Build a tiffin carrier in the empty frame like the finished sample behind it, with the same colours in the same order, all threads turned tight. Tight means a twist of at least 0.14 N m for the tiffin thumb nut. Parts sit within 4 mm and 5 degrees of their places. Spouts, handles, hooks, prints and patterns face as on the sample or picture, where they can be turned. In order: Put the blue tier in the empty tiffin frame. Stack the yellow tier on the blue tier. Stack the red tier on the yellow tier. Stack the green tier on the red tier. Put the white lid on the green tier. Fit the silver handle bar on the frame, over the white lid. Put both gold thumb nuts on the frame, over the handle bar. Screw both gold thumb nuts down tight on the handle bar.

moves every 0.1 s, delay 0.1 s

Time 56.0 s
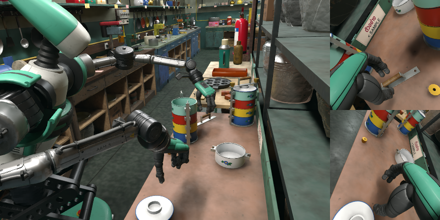C522 R496603386501600501551498586060t515509625i523584625m506584625r490540566l478539560e416552313 L544608514500600501435500576032t515477624i524430625m507429625r490460566l479461560e448545541

R477521472500489501500e472513498
R485517481500492501500
R493510491
R498504497499498500500
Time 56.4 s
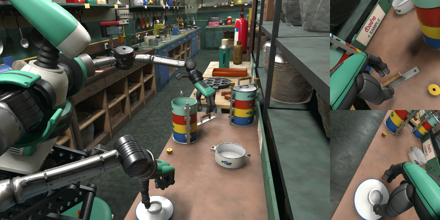C522 R487611375500600501539499592060t515509625i523584625m506584625r490540566l478539560e407556312 L544607514500600501435500576032t515477624i524430625m507429625r490460566l479461560e448545541

hold
hold
R501507499t500502500i500498500m500498500
R501514498t500505500i500495500m500495500
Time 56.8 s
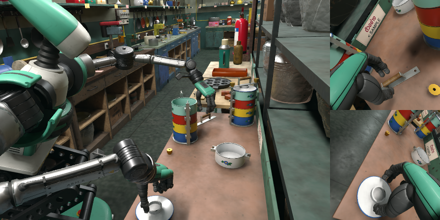C522 R487611375501600500538500593060t515509625i523584625m506584625r490540566l478539560e408555312 L544607514500600501435500576032t515477624i524430625m507429625r490460566l479461560e448545541

R501514498
R500510499t500504500i500495500m500495500
Rt500504500i500495500m500495500
Rt500504500i500495500m500495500
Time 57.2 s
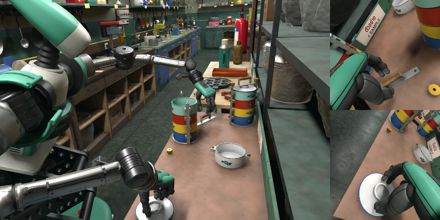C522 R488617375500600500538500592049t515514625i523578625m506578625r490540566l478539560e408555312 L544608514500600501435500576032t515477624i524430625m507429625r490460566l479461560e448545541

Rt500504500i500495500m500495500
Rt500504500i500495500m500495500
Rt500504500i500495500m500495500
R500500500t500505500i500495500m500495500
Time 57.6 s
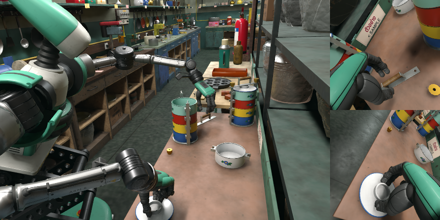C522 R488617375501600500538500592039t515518625i523572626m506572625r490540566l478539560e408555312 L544607514500600501435500576032t515477624i524430625m507429625r490460566l479461560e448545541

Rt500504499i500498499m500498499
Rt501515497i500494499m500495498r500500498l501500498
Rt502524494i499490497m500490496r500500497
Rl501500497
Rt501517496i499492498m500492497r500500497
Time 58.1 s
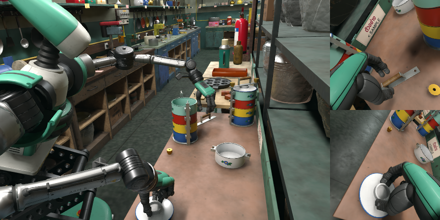C522 R488617375501600500538500592035t515521624i524570625m506571625r490540564l479540558e409555312 L544608514500600501435500576032t515477624i524430625m507429625r490460566l479461560e448545541

Rr500500497l500500498
R500497500500501500500r500500497l500500498
R500487501500503500500r500500497l500500498
R501475504500505500500
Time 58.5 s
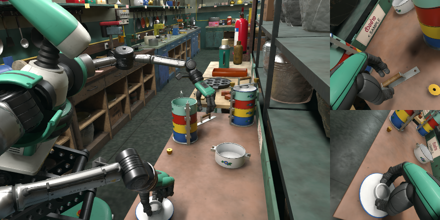C522 R488615375500600500540500592035t515520624i524570625m507571625r490540560l479540555e408555312 L544608514500600501435500576032t515477624i524430625m507429625r490460566l479461560e448545541

R504462512500510500500r500501497l500501498
R507454522500514500500t501519496i499492498m499491498l500501498
R509454533500517500500t501521495i498490498m499490497l500501498
R510458540500517500500t502524494i498489497m499489496r499501498l500501498
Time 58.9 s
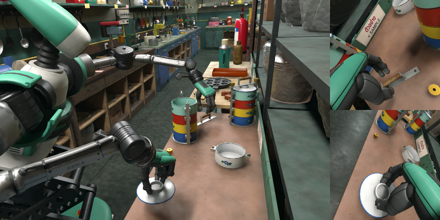C522 R490598383501600500555500583035t515521624i524570625m506571625r490541558l479541552e411553312 L544607514500600501435500576032t515477624i524430625m507429625r490460566l479461560e448545541

R512464545500517500500t502525493m500488496
R513468547500518500500i499488497r500501499l500501499
R513471549500518500500r500502499
R513472550501518500500e552470523 Le500500500
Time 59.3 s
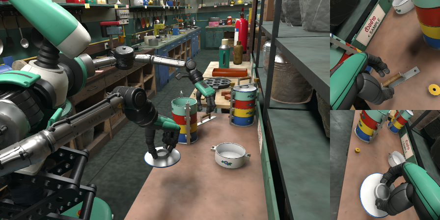C522 R496585401500600499573500568034t515521624i524570625m506571625r490542556l478542551e429546316 L544608514500600501435500576032t515477624i524430625m507429625r490460566l479461560e448545541

R513473551501517500500e551465529
R514474551500517500500e549463535
R513475551500518500500e547465543
R513474551500518499500e542467548
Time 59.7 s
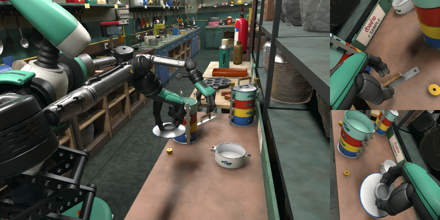C522 R501575422499600500588501548034t515521624i524570625m506571625r490543556l478542551e450531330 L544608514500600501435500576032t515477624i524430625m507429625r490460566l479461560e448545541

R513473551501518499500e536468553
R513474551501517500500e530470556
R514474551500517500500e525472561
R513475551500517499500e519475563
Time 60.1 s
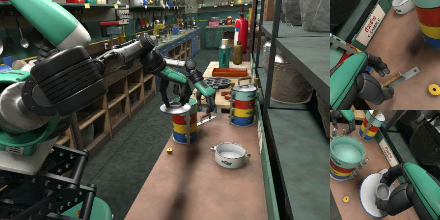C522 R507564443499600500597501526034t515521624i524570625m506571625r490543556l478542551e464519352 L544608514500600501435500576032t515477624i524430625m507429625r490460566l479461560e448545541

R513477553500517499500e514479565
R513482553500517499500e509484567
R514494553500517499500e506492568
R513509551500517499500e504502566
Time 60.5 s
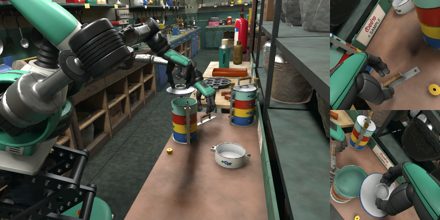C522 R513558464500600500600500501034t515521624i524570625m506571625r490543556l478542551e469512380 L544608514500600501435500576032t515477624i524430625m507429625r490460566l479461560e448545541

R510525539501516499500e504510554
R506536525501514499500e503513538
R503534510500511499500
R501523503500507499500
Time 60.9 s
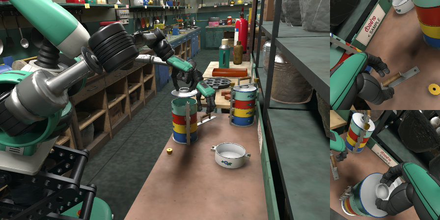C522 R517570476500600500598500481034t515521624i524570625m506571625r490543556l478542551e470517397 L544608515500600501435500576032t515477624i524430625m507429625r490460566l479461560e448545541

R500511500
R499504499501501500500
hold
R500499500500500500500
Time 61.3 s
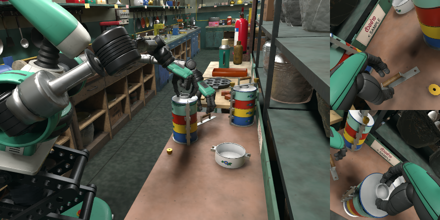C522 R517573476500600501598500478034t515521624i524570625m506571625r490543556l478542551e471518398 L544608514500600501435500576032t515477624i524430625m507429625r490460566l479461560e448545541

R500499500
hold
R499500500499500500500
R498501501
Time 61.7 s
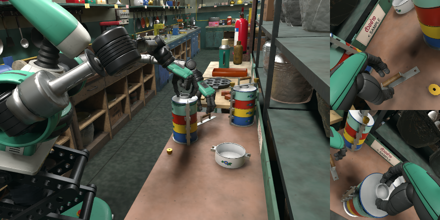C522 R517573476500600500598500478034t515521624i524570625m506571625r490543556l478542551e471518398 L544608514500600501435500576032t515477624i524430625m507429625r490460566l479461560e448545541

R498503502499500500500
R499504501
R500505500
R499505499
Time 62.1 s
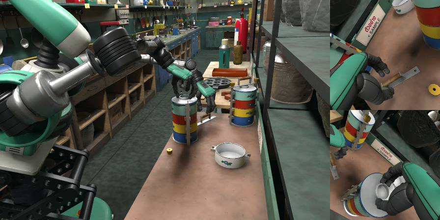C522 R516575476500600500598500478034t515521624i524570625m506571625r490543556l478542551e471519399 L544608514500600501435500576032t515477624i524430625m507429625r490460566l479461560e448545541

R499504500
R499502500
hold
hold
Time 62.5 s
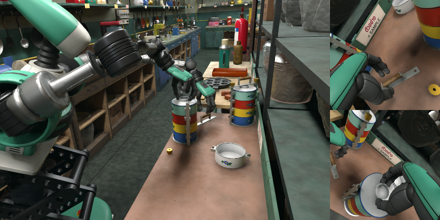C522 R516576476500600500598500478034t515521624i524570625m506571625r490543556l478542551e471519399 L544608514500600501435500576032t515477624i524430625m507429625r490460566l479461560e448545541

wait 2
L500507497499501500500t500496500i500505500m500505500
L501514496
L501515496i500505500m500505500
L501509499t500497500i500505500m500505500
L500505500t500497500i500505500m500505500
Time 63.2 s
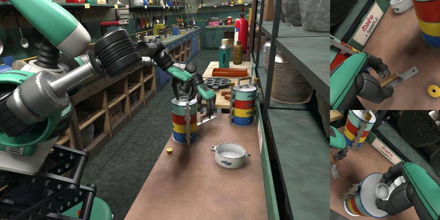C522 R516576476500600500598500478034t515521624i524570625m506571625r490543556l478542551e471519399 L544612513500600500436500577023t515473624i524435625m507434625r490460566l479461560e449548540

Lt500497500i500505500m500505500
Lt500497500i500506500m500505500
Lt500497500i500506500m500505500
Lt500496500i500506500m500505500
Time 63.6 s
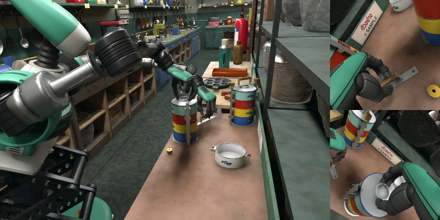C522 R516576476500600500598500478034t515521624i524570625m506571625r490543556l478542551e471519399 L544613513500600500436500577014t515470624i524441626m507441625r490460566l479461560e449548539

Li500506500m500505500
Lt499500500i500502499m500501500
Lt501489497i499506497m499505497r500500499l500500499
Lt502478492i497510495m499509495r500500497l500500497
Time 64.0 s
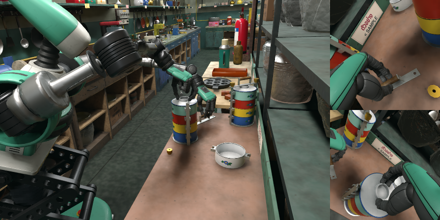C522 R516576476500600500598500478034t515521624i524570625m506571625r490543556l478542551e471519399 L544613513500600500436501577010t515470625i524445626m507444626r490460566l479461560e449548539

Lt503471488i497513494m499512493
Lr500500497l501500497
Li497514494m499513493r499500497l501499498
Ll501499498
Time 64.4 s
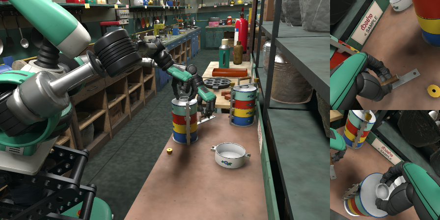C522 R516576476500600500598500478034t515521624i524570625m506571625r490543556l478542551e471519399 L544613513500600500436500577007t515467624i524446625m507445625r491460563l479461556e449548540

Lr500500497l500500498
Rt502518496i498491498m500491497
Rt501506499i499497499m500497499 Lt504473489r500499497l500500498
Rt500499500i500501500m500501500
Rt500499500
Rt500499500i500502500m500502500 Lr500499498l500499499
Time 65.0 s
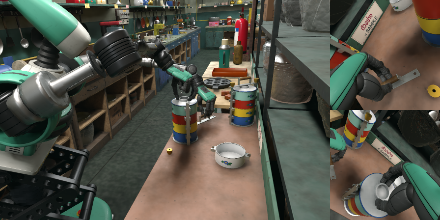C522 R516576476500600500598500478038t515519624i524571625m506572625r490543556l478542551e471519399 L544613513500600500436500577007t515467624i524446625m507445625r490459558l479460553e449548539

Rt500498500i500502500m500502500
Rt500495500i500506500m500506500r500499501l500499501
Rt500493500i500508500m500507500r500499502l500500503 Lr499499499l500499499
Rt500495500m500506500r500498506l500499504
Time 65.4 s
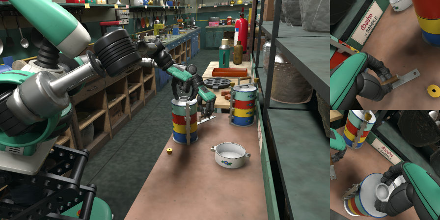C522 R516576476500600500598500478048t515514624i524577625m506578625r490542557l478541552e471519399 L544613513500600500436501577007t515467624i524446625m507445625r490458557l478459552e449548539

Rr500499504l501497504
Rr500497504l501498505
Rr500499505
L500497500500499500500
